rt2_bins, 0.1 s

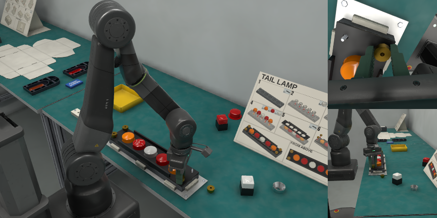R 308 -185 55, 0 0 -100, -91 -41 0, 24. Base. Camera -335 -735 902, 60 58 -55, 69 -73 -2

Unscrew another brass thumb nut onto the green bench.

0 128 128 128 128 128 170 255 128 128 128
